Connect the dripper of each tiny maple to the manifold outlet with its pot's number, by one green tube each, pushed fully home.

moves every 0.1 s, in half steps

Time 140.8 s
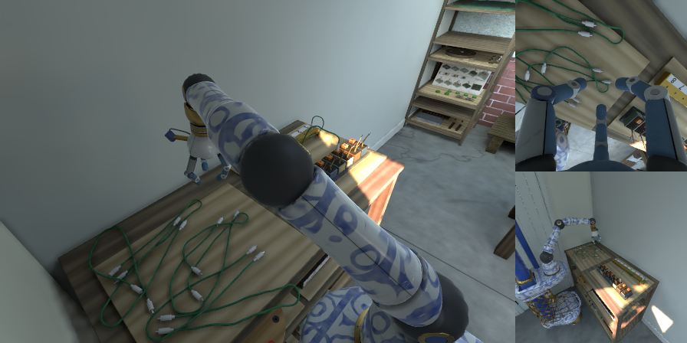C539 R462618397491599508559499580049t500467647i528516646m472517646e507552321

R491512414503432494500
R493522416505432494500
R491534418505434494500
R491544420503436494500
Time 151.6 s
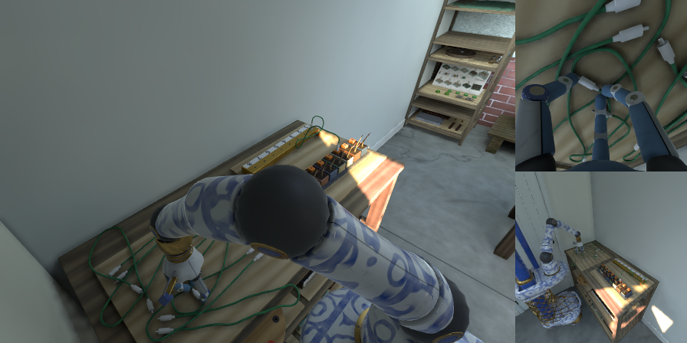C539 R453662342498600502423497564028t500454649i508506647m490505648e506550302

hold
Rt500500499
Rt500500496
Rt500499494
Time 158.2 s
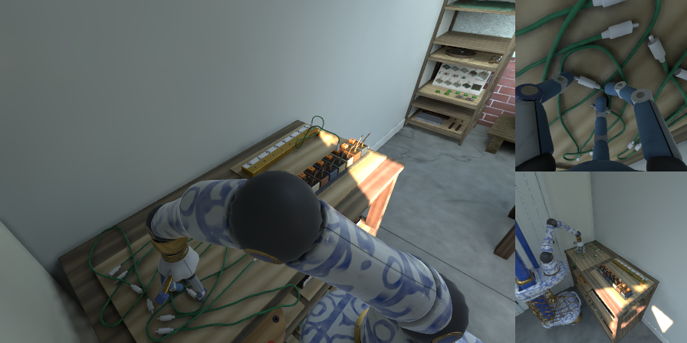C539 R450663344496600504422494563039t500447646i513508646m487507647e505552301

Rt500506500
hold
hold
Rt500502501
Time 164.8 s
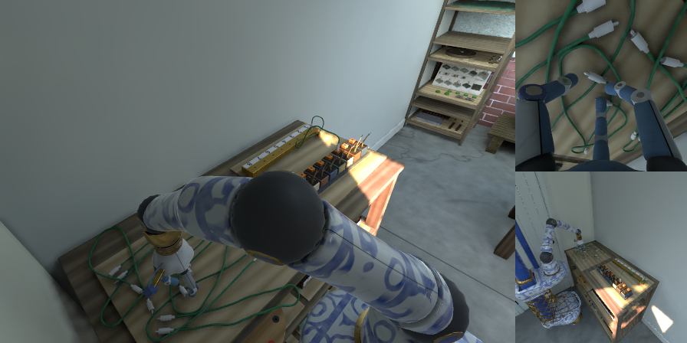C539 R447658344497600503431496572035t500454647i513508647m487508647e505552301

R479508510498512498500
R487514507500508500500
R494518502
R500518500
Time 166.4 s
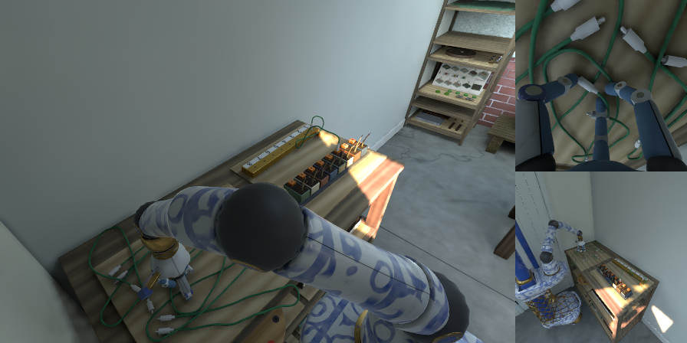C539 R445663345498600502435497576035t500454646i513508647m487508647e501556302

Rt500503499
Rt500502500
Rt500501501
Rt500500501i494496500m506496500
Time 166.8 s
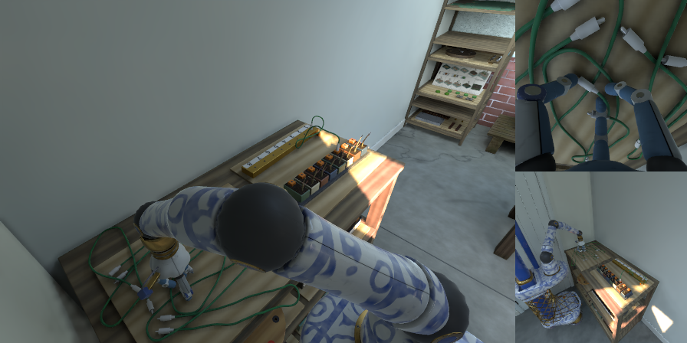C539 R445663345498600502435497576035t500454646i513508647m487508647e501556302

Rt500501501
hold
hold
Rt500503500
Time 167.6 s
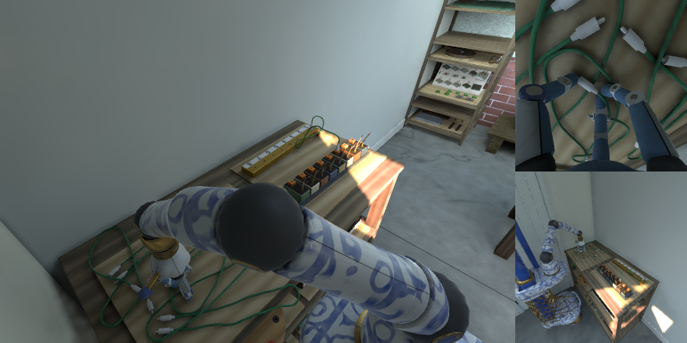C539 R445663345498600502435497576026t500454646i508504647m492504647e501556302

Rt500504499
Rt500503499
Rt500499500
Rt500497501
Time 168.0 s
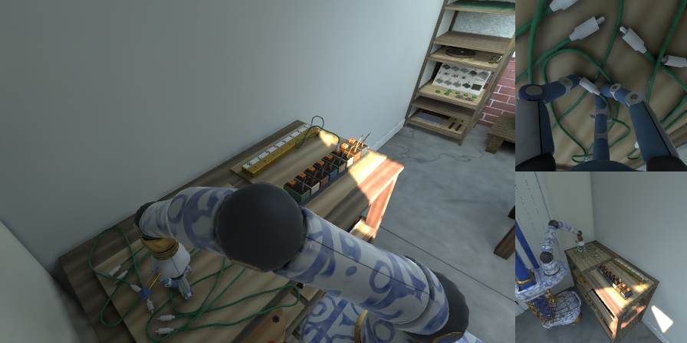C539 R445664345498600503435497576024t500456646i508504647m492504647e500556302

Rt500495502
Rt500494502
hold
Rt500499500
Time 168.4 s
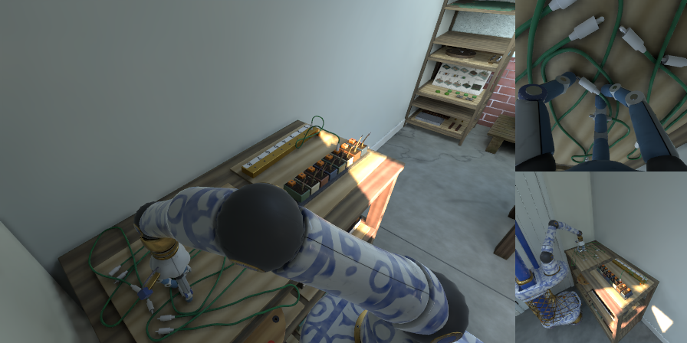C539 R445664345498600503435497576029t500450648i508504647m492504647e500556302

Rt500503499
Rt500504499
R500500500498500500500t500503499
R498498502485500493500
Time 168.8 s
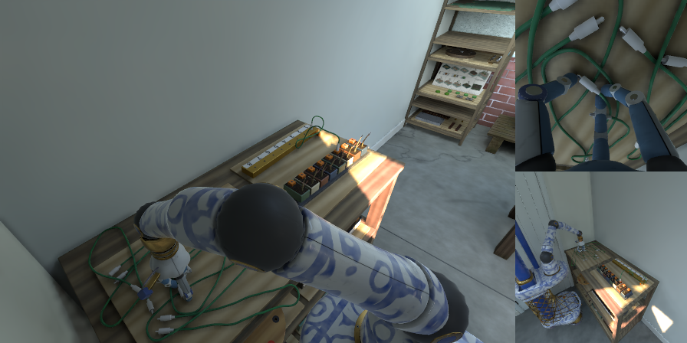C539 R445664345498600502435497576027t500453647i508504647m492504647e500556302

R497498506469500485500
R495500510454498478500e463558581
R495500510443496473500e458584602
R495502508439494471500e463606613
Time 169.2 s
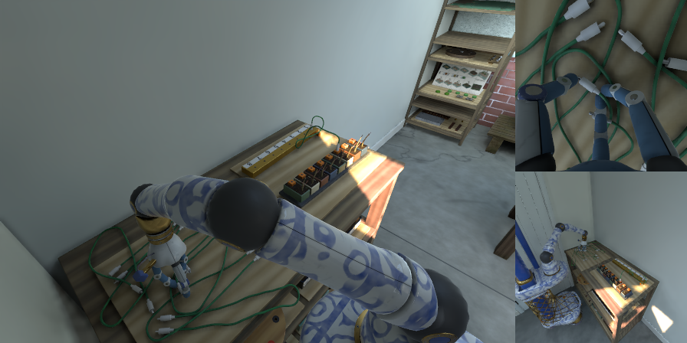C539 R444663346513596473436529571026t500453646i508504647m492504647e494567317

R495502510440492473500e470628617
R497504508450492478500
R500504504462494483500
R502502502475496490500
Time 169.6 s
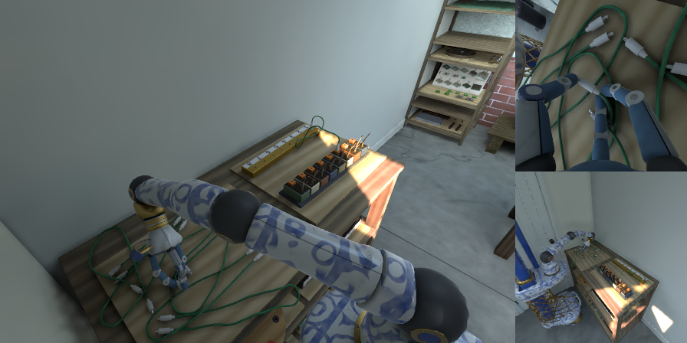C539 R444663346530577444440561552026t500453646i508504647m492504647e490592337

R502500502486498495500
Rm501501500
hold
hold
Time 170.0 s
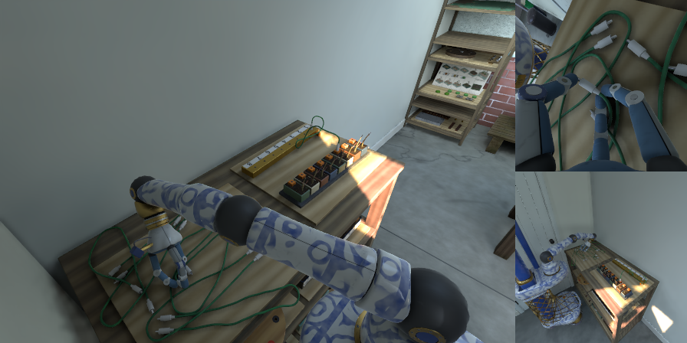C539 R444663346532573439441565548026t500453646i508504647m493504647e490598340

Rm501501500
hold
R504500498500502496500
R513498489497506490500m500501499
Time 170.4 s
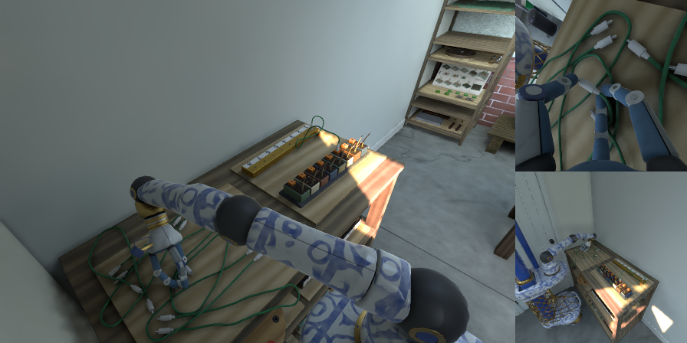C539 R445663346532573439442566548026t500453646i508504647m493504647e490598340

R525496482495508484500
R530494477494508478500
R532498477494510474500m500499500
R532502477491510471500
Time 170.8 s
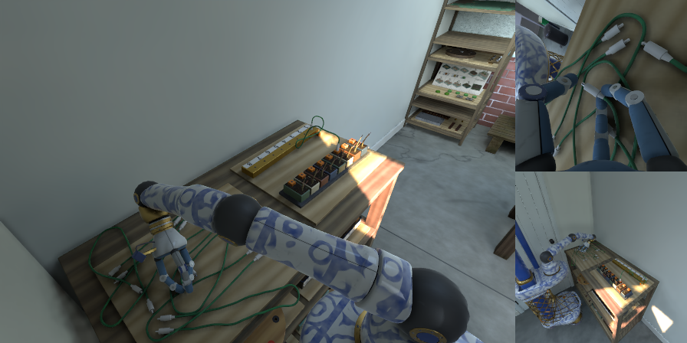C539 R450662342537566435453574548026t500453646i508504647m493505646e490595339

R530502477490506473500e503514512
R523504484492504479500e508512521
R513502491495502486500e510508519
R508500495497502492500e503506512
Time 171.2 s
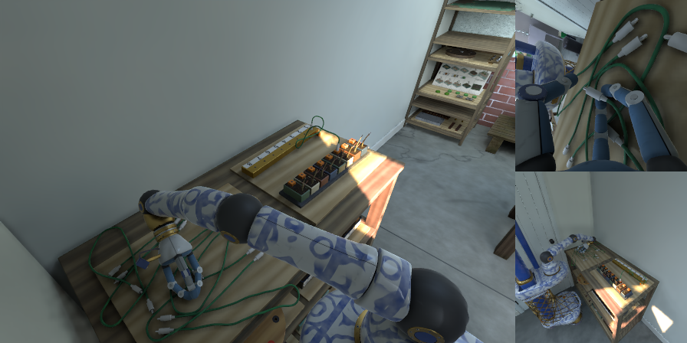C539 R455663338545555430469583546026t500453646i508504647m493504646e491598342

Re501502506
R502500498498500498500
hold
R500500500500500500500
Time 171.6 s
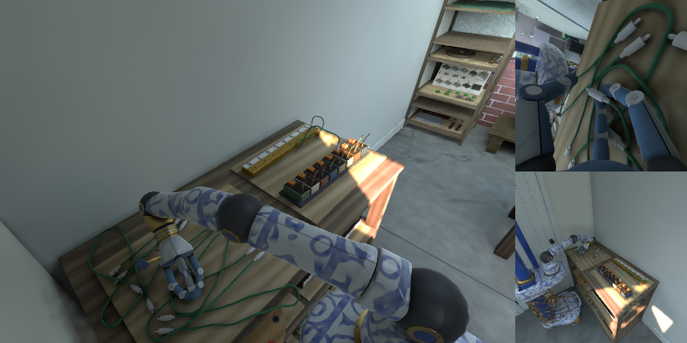C539 R456663338546553428471585544026t500453646i508504647m493504646e491598342

hold
hold
hold
R489498509499490516500
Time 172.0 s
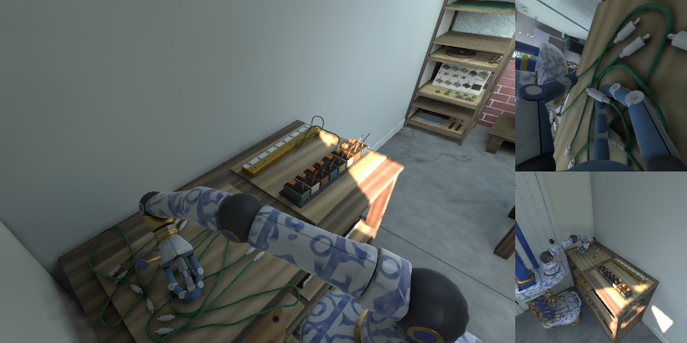C539 R456663338546553429471585545026t500453646i508504647m493504646e491598342

R479498518497480532500
R478500520497480532500
R483500515498484524500
R489500509499490516500
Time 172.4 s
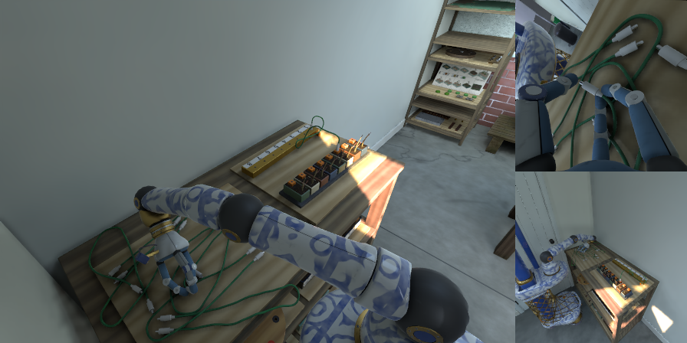C539 R452663341543561433449577538026t500453646i508504647m493503646e491599343

R494500504501494508500m501502501
R498500502500498504500m501503501
hold
Rm500501500
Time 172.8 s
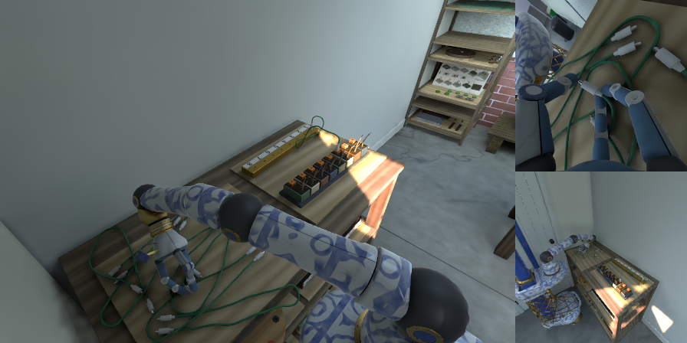C539 R451663342542563435445575537026t500453646i508504647m493504647e491599343

hold
hold
Rt500494500
hold
hold
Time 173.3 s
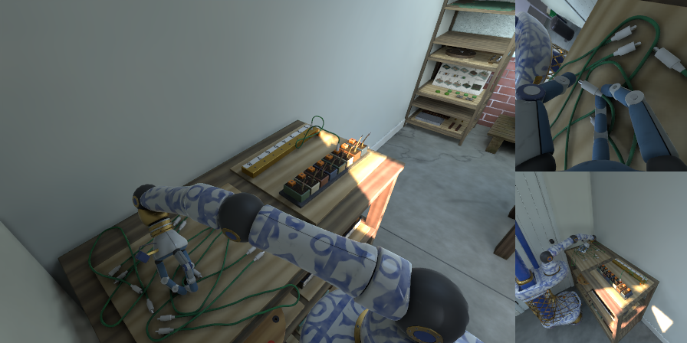C539 R451663342542563435445575537029t500449647i508504647m493503647e491599343

hold
hold
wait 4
R493500507502496504500
R487498513507492507500
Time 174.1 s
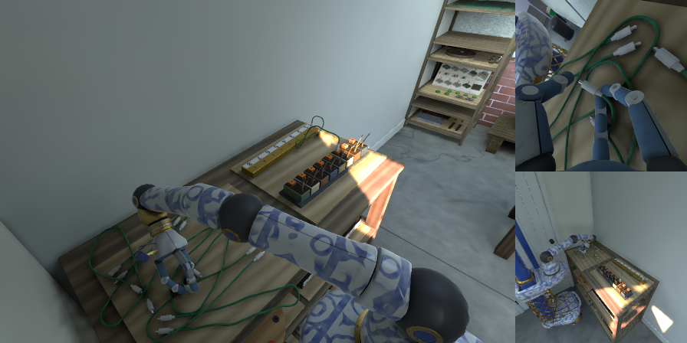C539 R450663342542564435444574537030t500448646i508504647m493503647e491600343

R487498513507492507500
R491498509504494504500m500501500
R495500506502496502500
hold
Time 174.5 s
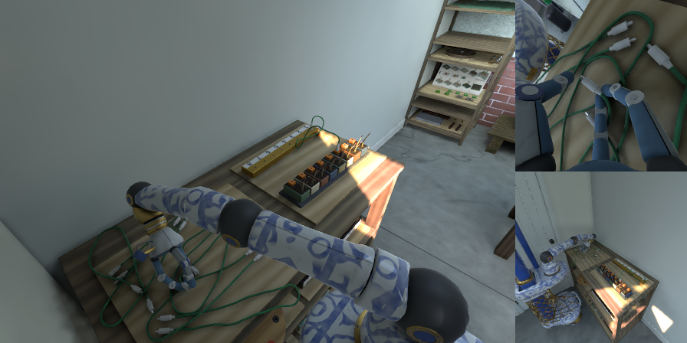C539 R448663345543567440440571537030t500448646i508504647m493503646e491603343

hold
hold
hold
R493502493500506502500
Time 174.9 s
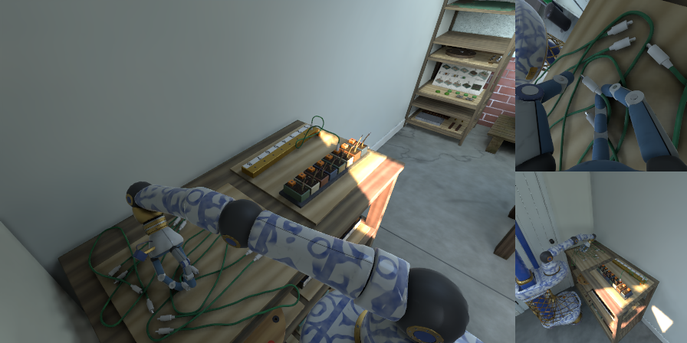C539 R448663345543567440440571537029t500448646i508504647m493503646e491603343

R489504485500510500500
R491502487500508500500
hold
hold
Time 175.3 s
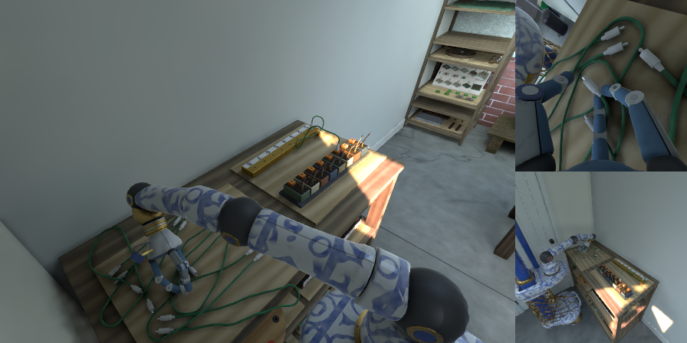C539 R447663343539568438442571540031t500448646i508504647m491502647e491601343

hold
hold
Ri503502500m499504500
hold
Ri502502500
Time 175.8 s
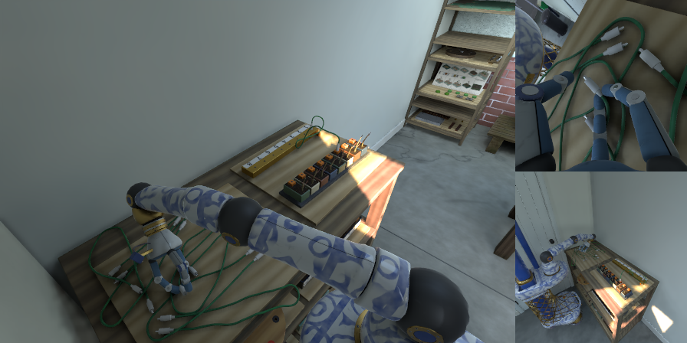C539 R447663343539568438441571540033t500448646i509505647m490502646e491601342

hold
hold
hold
hold
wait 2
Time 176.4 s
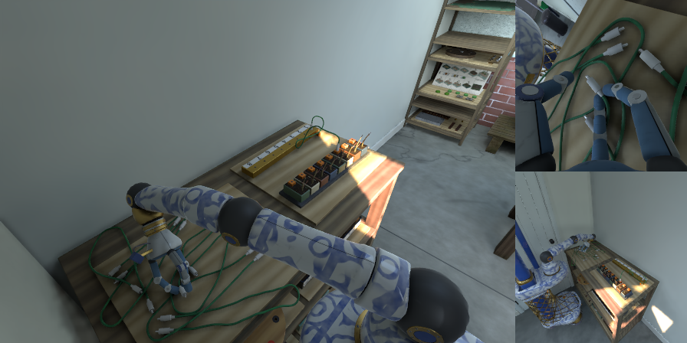C539 R447663343539568438441571540033t500447646i510506647m490503646e491601342

R500502502500512500500
R500502504502524500500
R500500504500526502500
R500500504500522502500i500501500
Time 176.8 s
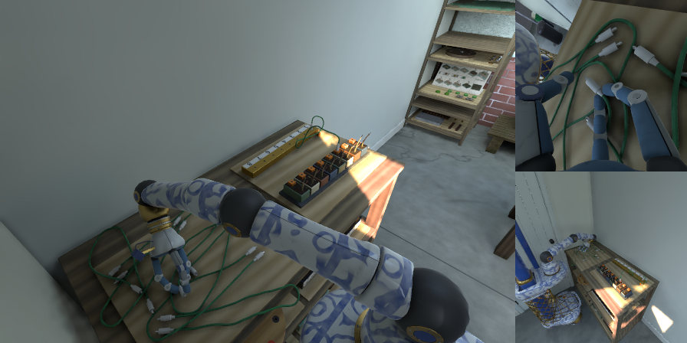C539 R446663343531568434447570547033t500447646i510505647m491503646e492595343

R500500502500514500500
hold
hold
Rt500510500
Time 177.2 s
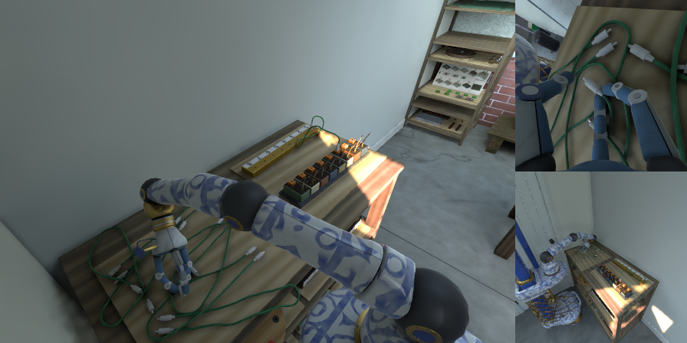C539 R446663343527568432450570550033t500448647i510505647m491503646e493592344

Rt500508501
Rt500508501
Rt500507501
Rt500508500
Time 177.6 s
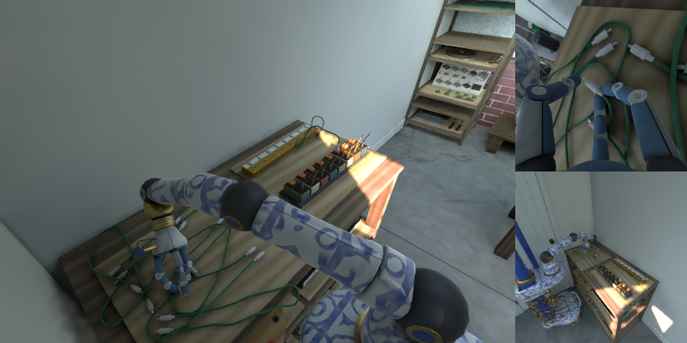C539 R446663343527568432450570550025t500459648i510505647m491503646e493592344

Rt500508500
Rt500508499
Rt500508499
Rt500508499
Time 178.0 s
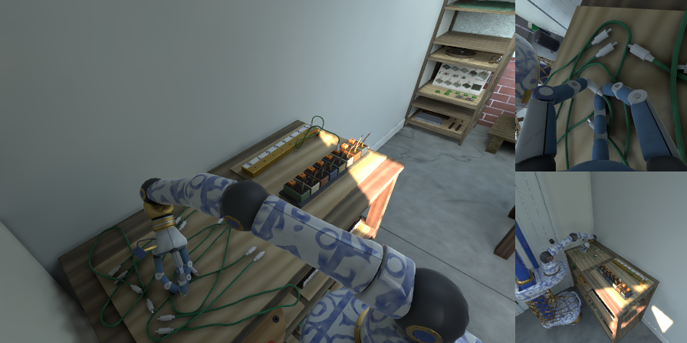C539 R446663343527568432450570550018t500469647i510505647m491503646e493592344

hold
hold
hold
hold
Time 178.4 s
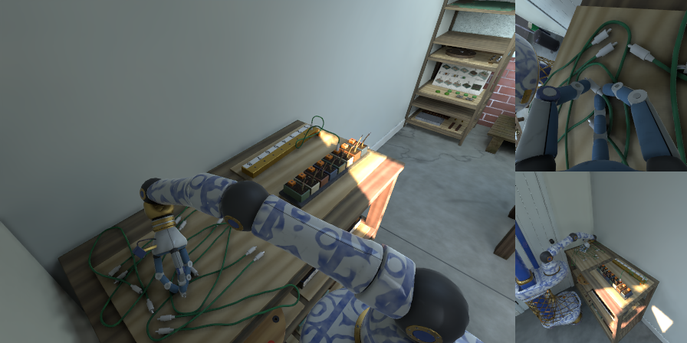C539 R446663343527568432450570550016t500473646i510505647m491503646e493592344

Rt500504501i498500500m501502501
hold
Rt500505501
Rt500506499i497500499m501504501
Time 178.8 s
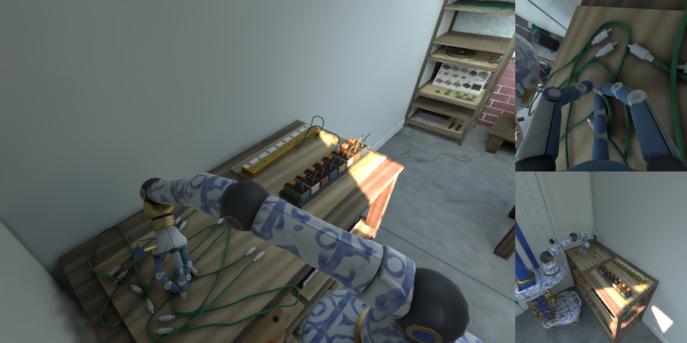C539 R446663343527568432450570550012t500478648i510505647m491503646e493592344

R500502500t500506499i496500499m501506501
Rt500505499i494499498
Rt500506499i493499498m500507502
Rt500506499
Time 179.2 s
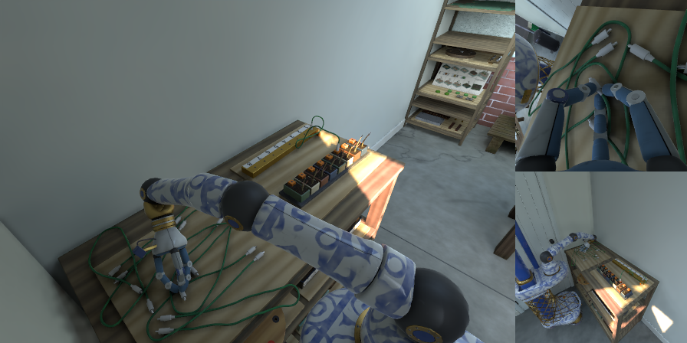C539 R446663343527568432450570550008t500484647i509505647m491503647e493592344

Ri493499497m499507502
Rt500502499
Rt500499499i494500497m499507501
Rt500496499i495499497
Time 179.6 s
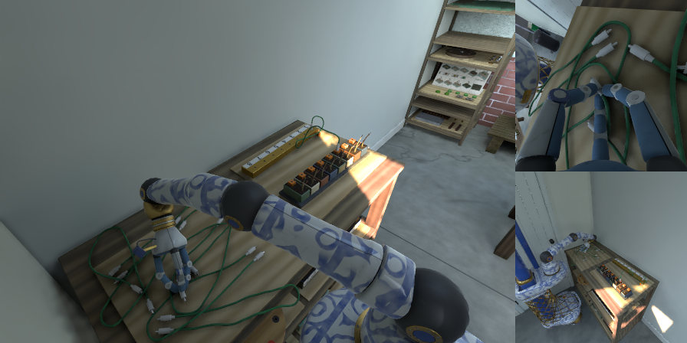C539 R446663343527568432450570550007t500485646i509506647m490503647e493592344

hold
Rt500498501i500499499m501502500
Rt500501501i500499500
Rt500503501
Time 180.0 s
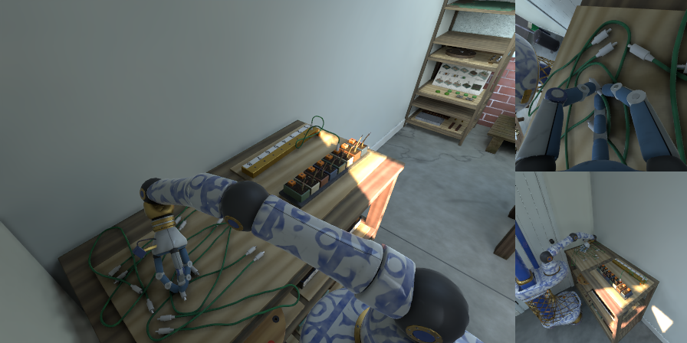C539 R446663343527568432450570550009t500482647i509505647m491503646e493592344

Rt500501500i498499499m502501500
Rt500505498i492496496m508498497
Rt500510495i487493492m513495493
Rt500511495i484492491m515494492
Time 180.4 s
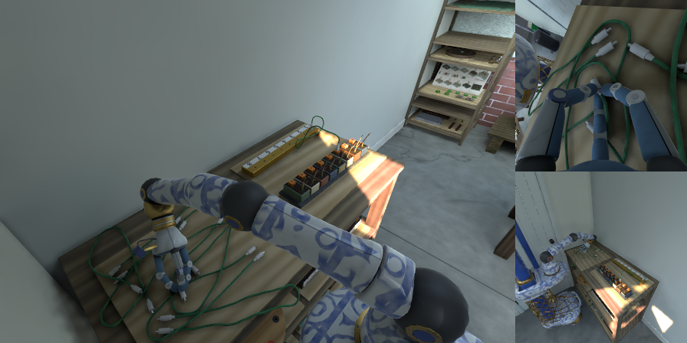C539 R446663343527568432450570550005t500486646i509503646m492501646e493592344

hold
R500498500
R500496500
R500494498t500506497i487494492m513496493
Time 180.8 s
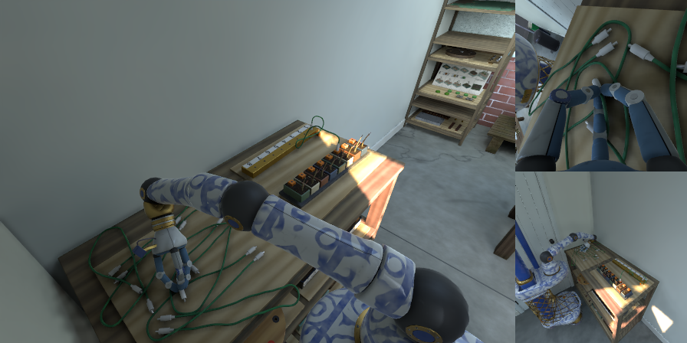C539 R446663343527568432450570550002t500490644i509503647m492501646e493592344

R500492498t500502500i488495494m511497495
R500490500
R500490500t500502499m511497494
R500490500t500503499m512497494
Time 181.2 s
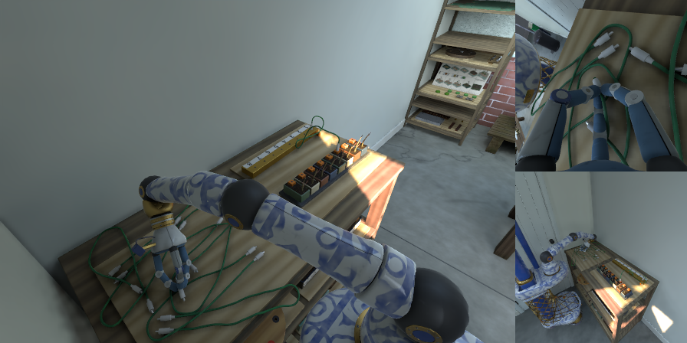C539 R446661343527568432450570550002t500490644i509503647m492501647e493591344

hold
hold
hold
R493478509502498504500
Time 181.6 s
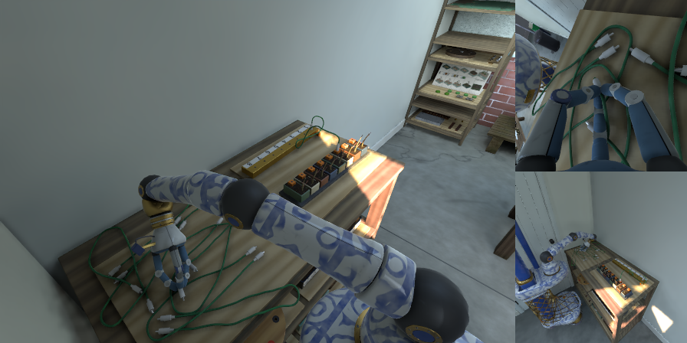C539 R446660343527568432450570550002t500490644i509503647m492501647e493590344

R485454515503496508500
R480426522505494512500
R478406526507492515500
R484398525512488519500
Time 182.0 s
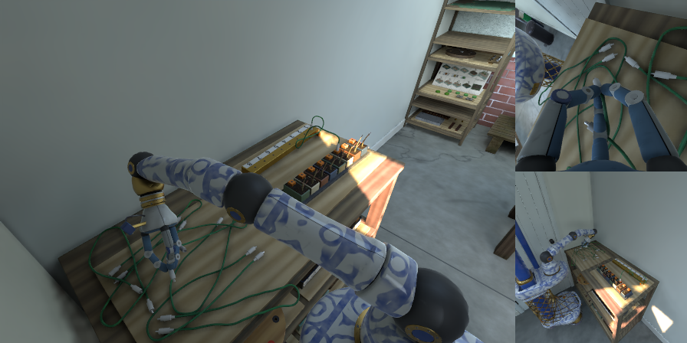C539 R442644349523574437441562551002t500490644i509503647m492501647e495587345

R492400523512486521500t500504498i486494492m513495493
R496410522514484523500t500505498i484493491m515495492
R496422526516482525500t500506497i483492490m516494491
R494432529518480527500
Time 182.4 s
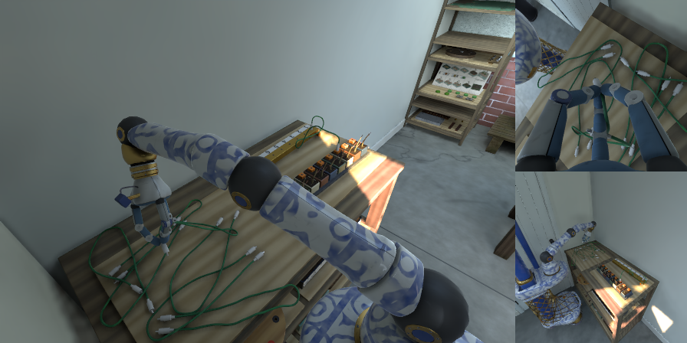C539 R440628353518583447427547549002t500490644i509503647m492501647e498577343

R493440531518478527500
R492448529518478525500t500503499i487494493m512496494
R494456525516482521500
R495468516513486515500
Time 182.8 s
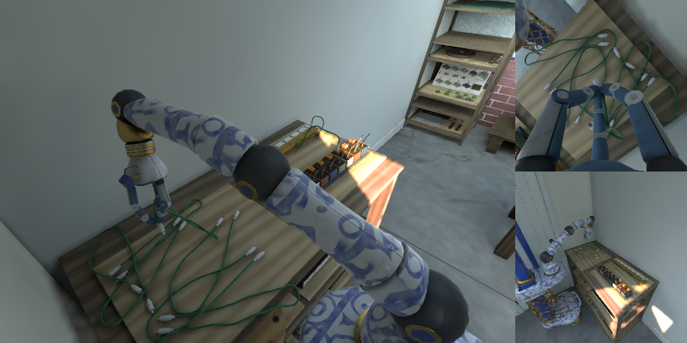C539 R439616360509591460413527542002t500490645i509503648m492501647e501570341

R497480512509490509500
R499492506504496506500
hold
hold
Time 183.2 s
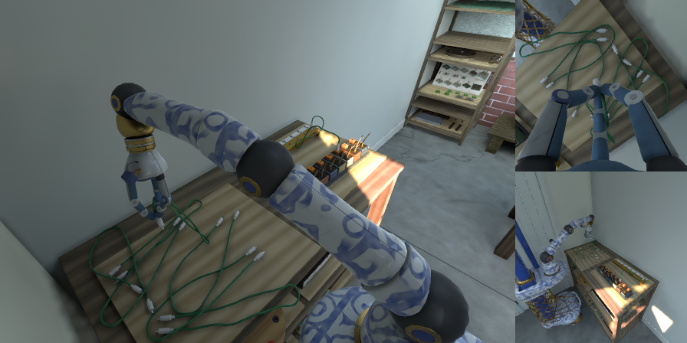C539 R438614361506593464410521539002t500490645i509503648m492501647e502567340

hold
hold
hold
hold
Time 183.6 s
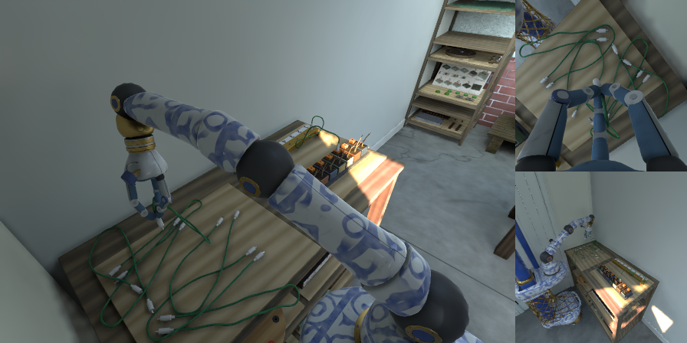C539 R438614361506593464411521539002t500490645i509503648m492501647e502567340

B500497500
R500498500 B500490500
B500481500
B500472500
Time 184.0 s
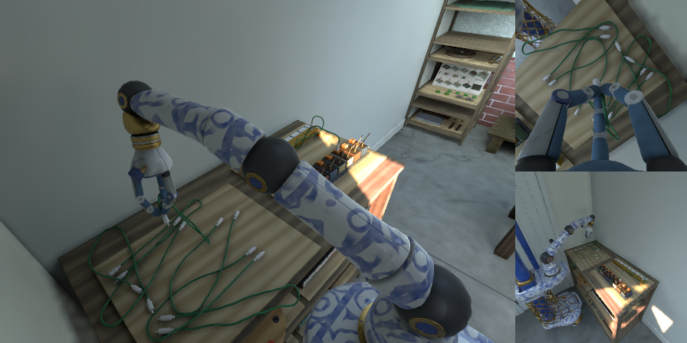C539 R442614365506593464411521539002t500490645i509503648m492501647e505567343

B500465500
B501459501
B501453501
B500448501
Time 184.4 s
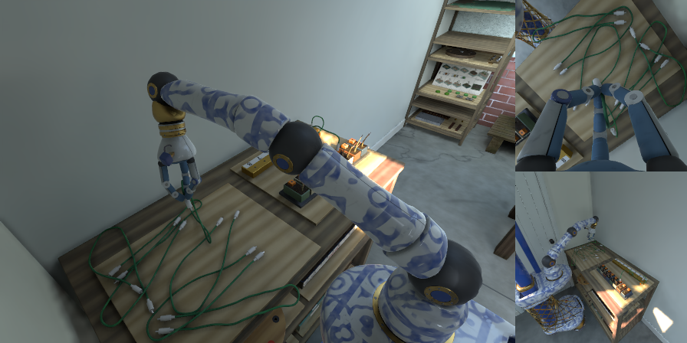C539 R452614376506593464410521539002t500490645i509503648m492501647e517567355

B500442500
B500439500
B501436501
B501435501
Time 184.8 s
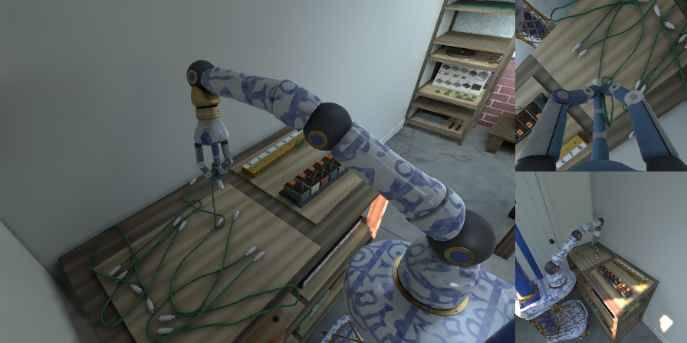C539 R472614397506593464410521539002t500490645i509503648m492501647e534567374

B501435501
B500436500
B500437500
B500439500
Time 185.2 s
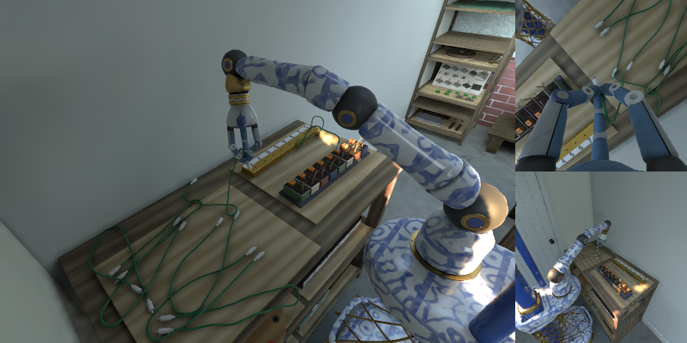C539 R491614417506593464410521539002t500490645i509503648m492501647e553567394

B501442501
B501446501
B500452500
B500458500
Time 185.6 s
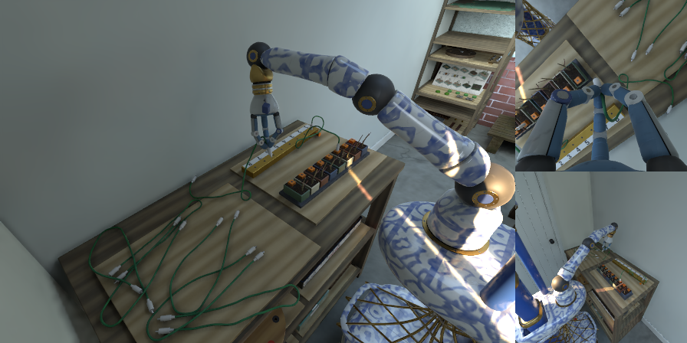C539 R506614433506593464410521539002t500490645i509503648m492501647e569567410

B500465500
B500472501
B500479500
B500487500
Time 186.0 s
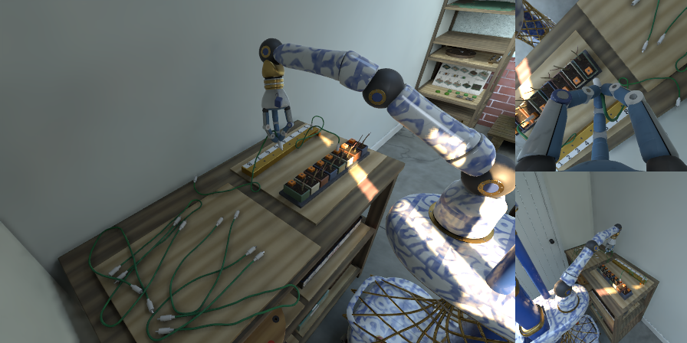C539 R514614440506593464410521539002t500490645i509503648m492501647e578567419

hold
hold
hold
hold
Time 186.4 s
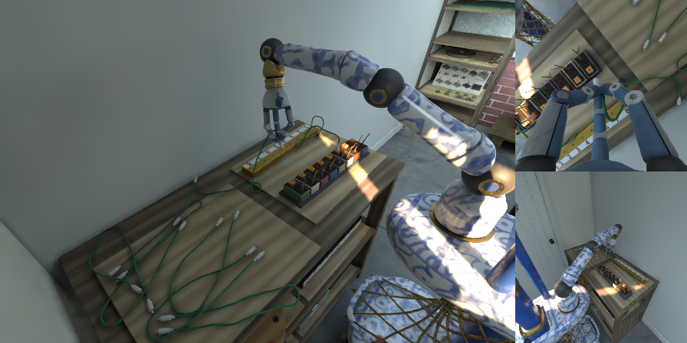C539 R514614441506593464410521539002t500490645i509503648m492501647e578567420

hold
hold
R508500519502496504500
R516500543507492507500
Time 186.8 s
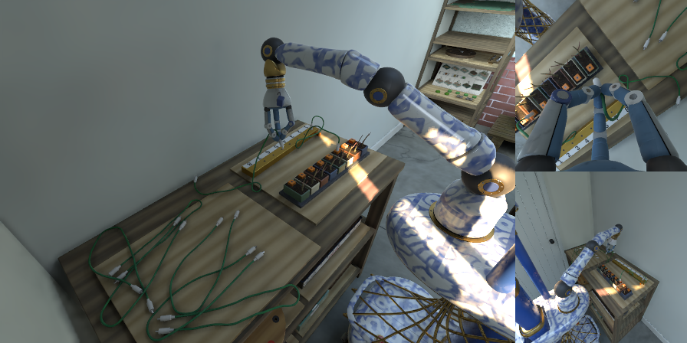C539 R515614443505594465409519537002t500490645i509503648m492501647e579567420

R526498572511490511500
R532498592515486513500
R537498605517482515500
R540498611519480516500
